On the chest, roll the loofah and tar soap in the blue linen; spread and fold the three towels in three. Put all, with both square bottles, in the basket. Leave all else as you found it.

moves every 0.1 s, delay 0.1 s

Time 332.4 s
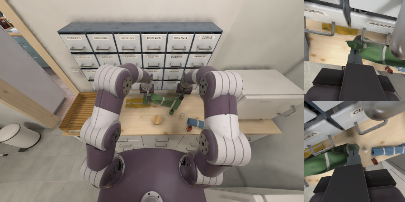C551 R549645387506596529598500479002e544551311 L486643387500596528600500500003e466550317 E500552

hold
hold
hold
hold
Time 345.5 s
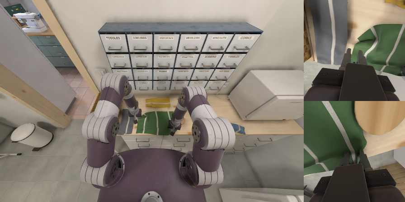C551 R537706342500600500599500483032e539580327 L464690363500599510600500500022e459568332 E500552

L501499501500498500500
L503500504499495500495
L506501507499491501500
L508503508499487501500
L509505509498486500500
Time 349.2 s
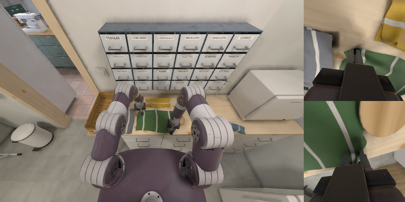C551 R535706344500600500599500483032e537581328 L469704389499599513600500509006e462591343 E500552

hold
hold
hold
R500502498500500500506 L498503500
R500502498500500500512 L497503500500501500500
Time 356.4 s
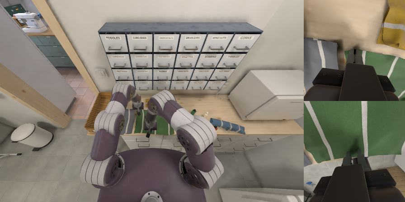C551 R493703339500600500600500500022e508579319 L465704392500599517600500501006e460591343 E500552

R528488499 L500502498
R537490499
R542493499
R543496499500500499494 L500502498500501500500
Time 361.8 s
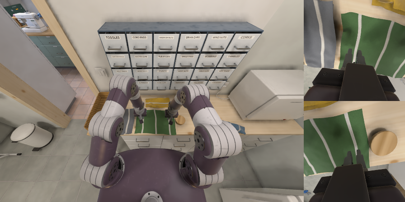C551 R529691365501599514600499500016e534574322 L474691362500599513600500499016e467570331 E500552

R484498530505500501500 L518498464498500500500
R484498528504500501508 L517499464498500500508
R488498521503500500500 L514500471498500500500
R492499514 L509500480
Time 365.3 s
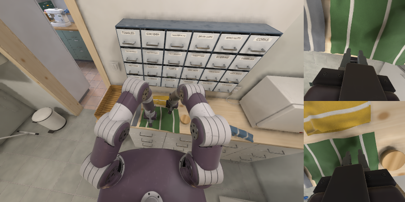C551 R535691385503598520599500486024e538580329 L492691358501599511599501485024e479571327 E500552

R509499496501502500500 L507499501500502499500 B499499512
R510500497500503500500 L509500500500503499500 B499499514
R512499496500504500500 L509500500500503500500 B499499515
R514499495500504500500 L510499500500503500500 B498498516
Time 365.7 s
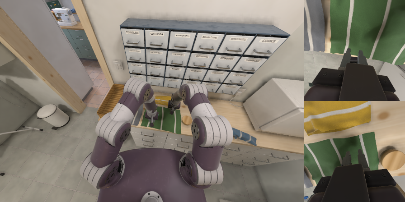C551 R540691384504598520598500482024e540580329 L496691358502599510598500482024e481571327 E500552

R514499494500503500500 L511499500500504500500 B498498518
R515499493500504500500 L512499500500504500500 B498498519
R516499493500504499500 L513499501500504500500 B498498520
R517499494500504499500 L513499500500505500500 B498498521
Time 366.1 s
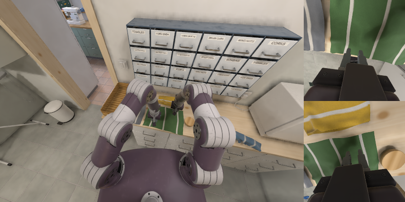C551 R547691382504598520597500476024e544579328 L501691359502599510597500477024e484572327 E500552

R517499493500505500500 L514500499500505500500 B498498522
R517499492500505500500 L514500499500504499500 B498498523
R517499491500504499500 L514499499500504499500 B498497524
R518499490500505499500 L514499499501505500500 B498497524
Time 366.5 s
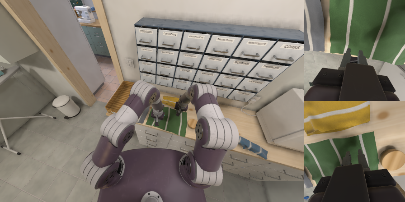C551 R556691379506598520595500469024e549577327 L509691359503599510595500469024e487574325 E500552

R518499491500505500500 L515499499501505500500 B498498524
R517499490500505500500 L515499499500505499500 B498498524
R517498490500505500500 L514499498500505499500 B498497524
R517499490500505500500 L514499498500505500500 B498497523
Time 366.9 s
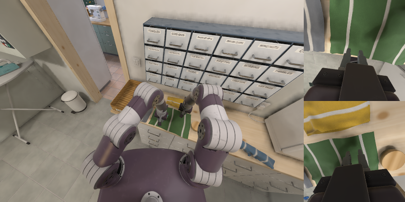C551 R564691375507598519592501462024e553576325 L515691359504599510592500462024e491575324 E500552

R517499490500504499500 L514499497500504500500 B498498522
R515499489500504499500 L513499497500504500500 B498498522
R514498490500505500500 L512499498500505499500 B498498522
R514498490500504500500 L512499498500504499500 B498498521
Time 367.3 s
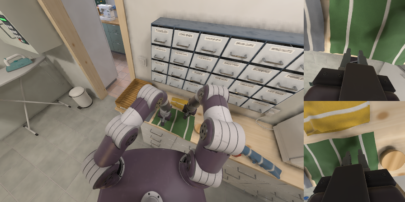C551 R570691371509598519590500456024e556576323 L521691358504599509590500456024e494577323 E500552

R513499490500504499500 L512500497500504500500 B498498520
R512500490500504499500 L511500496500504500500 B498498518
R511499491500503500500 L510499497500503500500 B498498517
R510498492500503500500 L509499497500503500500 B499498516
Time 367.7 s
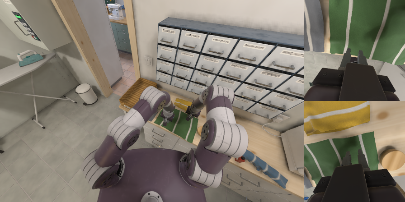C551 R576691367510598519587500451024e559575321 L526691358505599509587500451024e496578322 E500552

R509498492500503500500 L508499497500503499500 B499499514
R508499493499503500500 L507499498500503499500 B499499513
R506499494 L505499498 B499499511
R505499494500502499500 L505499497501502500500 B499499509
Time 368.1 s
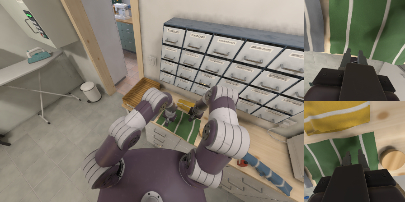C551 R581691364511598517585500447024e562574320 L530691357505599508585500447024e498580321 E500552

R504499495 L504499497 B499499508
R503499496500501500500 L502499498500501500500 B499499506
R501499497500501500500 L501499499 B500500504
R500499498
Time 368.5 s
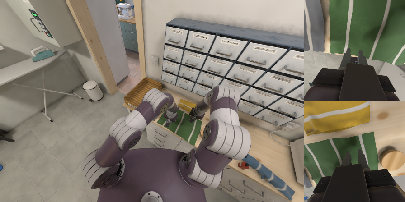C551 R582691363511598518584500446024e563574320 L532691357505599509584500445024e498580320 E500552

L499499499
hold
hold
E496500
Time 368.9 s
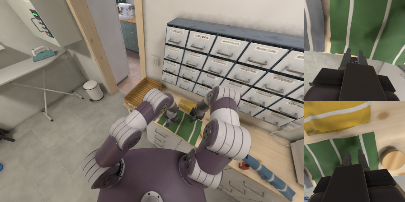C551 R583691363512598518584500445024e563574319 L532691356505599509584500445024e499580320 E500552

E476500
E449500
E428500
E427500
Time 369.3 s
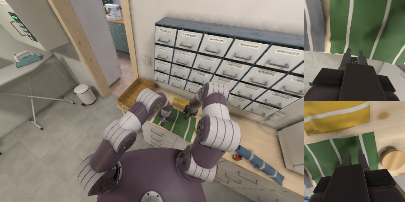C551 R566691373509598519590500456024e552574327 L517691360504599509590500456024e488580320 E493552

E448500
hold
hold
hold
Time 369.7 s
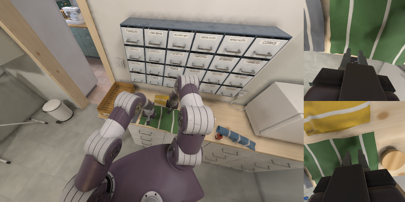C551 R535691385505598520597500477024e532574337 L490691362502599510597500477024e471580317 E480552

hold
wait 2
R499499501 L504500497
R499500503 L509500494501500500500
R498503505501500500500 L516502489502500500500
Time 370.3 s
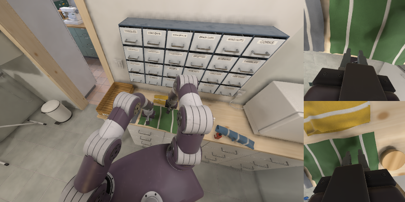C551 R535691386505598520597500478024e531574338 L490691362502599510597500478024e471580316 E480552

R498504507 L523503486502500499500
R497505509502500500500 L526505486502500499500
R496507508 L526506486502500499500
R495508508502500499500 L526507487502500499500
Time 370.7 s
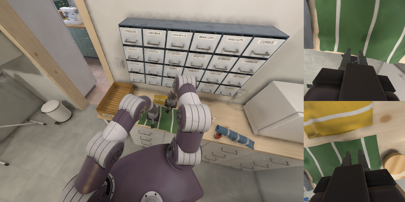C551 R534693390505597522597500478024e531577340 L499693357502599513598500478024e477581313 E480552

R495508508 L526508488
R495509507 L526509489502500499500
R494510507502499500506 L527510490502500499506
R493513507 L524512490
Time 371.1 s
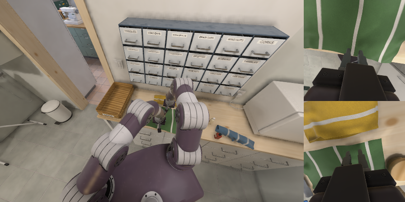C551 R532698393506597523597500477024e529582343 L511697352503599515598500478024e485585310 E480552

R494514506502500500500 L520513491501500499500
R496513504 L513513494
R498510501 L505510497
R499506499 L501505498
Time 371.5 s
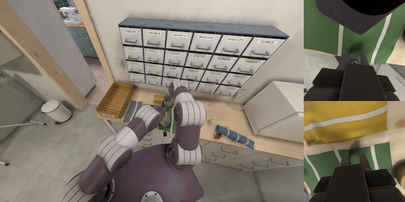C551 R529704396505597525598500478030e528589345 L520703349504599517598500478030e491591307 E480552

hold
L499502499
hold
R500501499500500500495 L499502499500500500495
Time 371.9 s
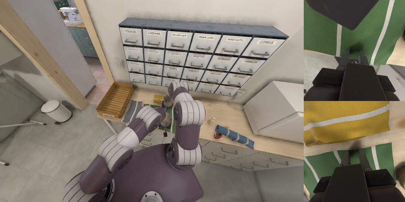C551 R529705397505596526598500478030e528590345 L521704349504598517598500478030e491592308 E480552

R499501499 L498502499
R498501499500500500495 L497502499500500500494
R497501499 L496502499
R497501499500500500495 L495502500500500500495
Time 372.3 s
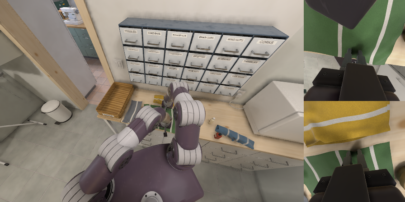C551 R529705397505596526598500478020e527590345 L521704349504598517598500478020e491592308 E480552

R497501499 L495502500
R496501499500500500495 L496502499500500500495
R496501499 L496502499
R497501499500500500497 L495502500500500500497
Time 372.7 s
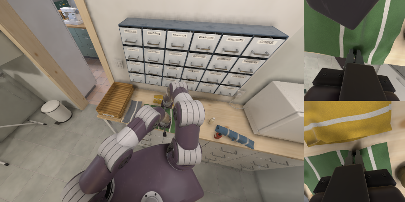C551 R528705397506596526598500478011e527590345 L520704349504598517598500478010e490592308 E480552

R497501499 L495502500
R497501499499500500497 L496502499500500501497
R497501499 L495502499
R497502499500500500500
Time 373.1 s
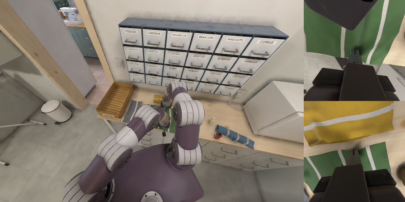C551 R527705398506597525598500478002e526590346 L518704350504598517598500478001e490592309 E480552

hold
L497502499
hold
hold
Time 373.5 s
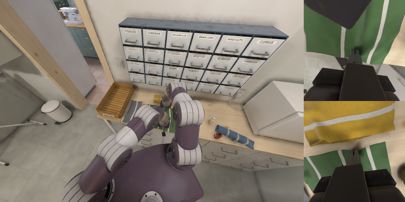C551 R526705398506596526598500478002e526591345 L518704350504598517598500478001e490592309 E480552

hold
R499497499 L497498498
R498491499 L496492498
R495483500 L494482500
R492476500 L492475500
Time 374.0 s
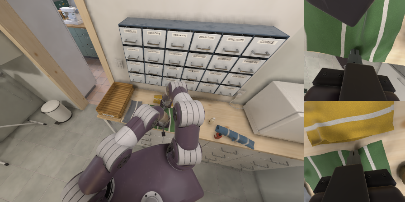C551 R525701398506597525598500478002e525587344 L516700349504598517598500478001e488588308 E480552

R488474500 L489474500
R486475501 L486475502
R483478503 L482478503
R480480504 L480481504
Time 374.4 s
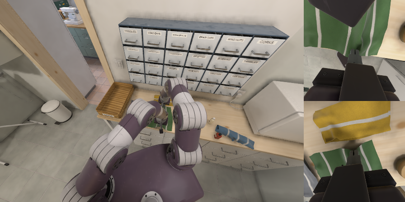C551 R521692399506596526598500478002e523581342 L512691351504598517597500478001e485580307 E480552

R479483504 L478484505500500500500
R477486504 L476486505
R475489505 L475489504
R474491505 L473491504
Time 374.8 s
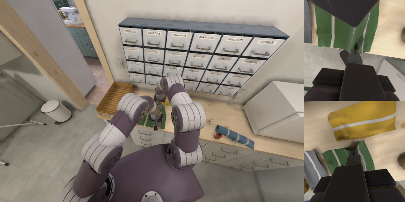C551 R511685401506597525598500478002e518578340 L502684353504598517598500478001e478573308 E480552

R473495505 L473494505
R473498505 L473498505
R473501505 L472502505
R474504505 L473505505
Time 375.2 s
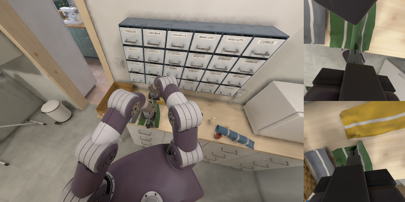C551 R498684404506597525598500478002e511580341 L489683356504598517597500478001e470570310 E480552

R475507505 L474507504
R476509505 L476509504
R477512504 L477512504
R480515503 L479515504
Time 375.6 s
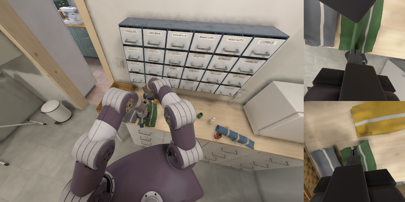C551 R488689406506597525598500478002e505587344 L478687358504599517597500478001e464572314 E480552

R485513502 L485513502
R491508501 L491509500
R496504500 L496504499
hold
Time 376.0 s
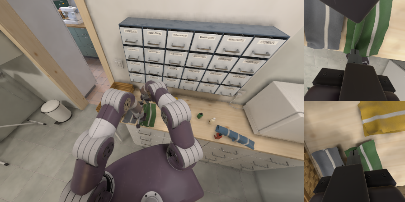C551 R483693407506597525598500478002e502591345 L474692359504599517598500478001e462575316 E480552

L500499499
hold
hold
hold
hold
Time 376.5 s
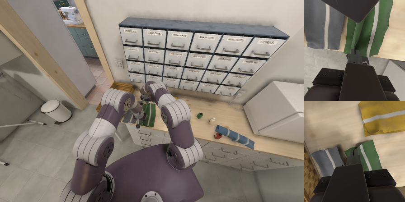C551 R483693407505597525598500478002e502592345 L474692359504598517598500478001e462575317 E480552

hold
hold
hold
hold
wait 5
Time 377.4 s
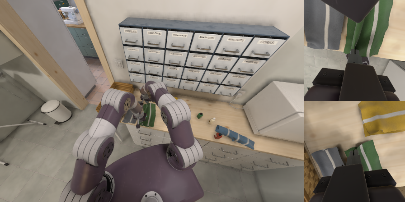C551 R483693407505597525598500478002e502592345 L474692359504598517598500478001e462575317 E480552

hold
hold
hold
hold
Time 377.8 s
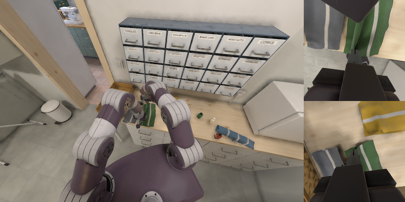C551 R483693407505597525598500478002e502592345 L474692359504598517598500478001e462575317 E480552

hold
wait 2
R498501498 L498501499
R496504498501500501500 L495504499500500501500
R494508499501500502500 L492509499501500502500
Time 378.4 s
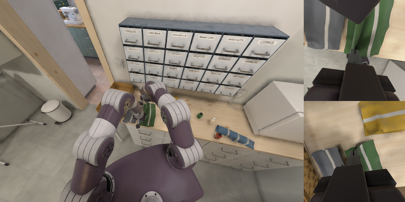C551 R483694407505597525598500478002e502592345 L473693359503599517598501478001e461576317 E480552

R493512499501500502500 L490513499501500502500
R493515498501500502500 L489515499501500502500
R493514499501500503500 L490514499500500502500
R495511499 L493511499500500502500
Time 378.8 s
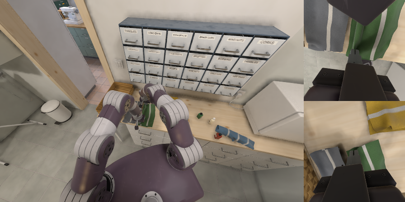C551 R480701407502596526597504478002e500597346 L468700359500598518597504478001e460581319 E480552

R497506499 L495507498
R498502498
L499500499501500500500
L500499499
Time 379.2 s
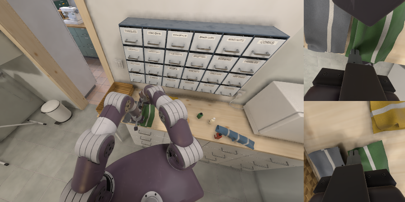C551 R479703407501596527597505478002e500599346 L467702359499598518597505478001e460583320 E480552

hold
hold
R500499499500500500510 L500500498500500500510
R500499499500500500506 L499500498500500500506
hold
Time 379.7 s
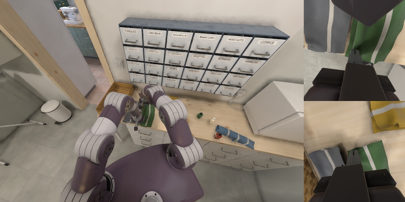C551 R479703407501596527597505478002e500599346 L467702359499598518597505478010e460583320 E480552

hold
R499499499500500500518 L499499499500500500515
R498500499 L498499499
R497500499 L497500499
